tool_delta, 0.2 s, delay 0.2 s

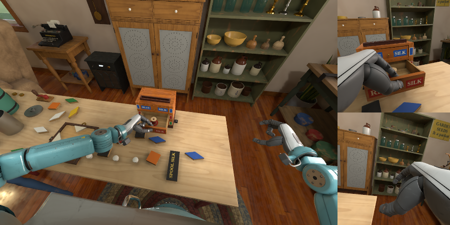R 368 450 278, -35 74 57, 48 -39 79, 41, tips 15 8 124, 15 85 125, 6 43 74. L -89 526 351, 69 71 15, -9 28 -96, 0, tips 17 -34 124, 17 -54 126, 6 -45 63. Base. Camera 651, 0 76 64, 100 0 0

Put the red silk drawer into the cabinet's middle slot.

R500500500500500500501t500500500i500501500m500500500 L498497500500500501499t500488496i502513495m500500501
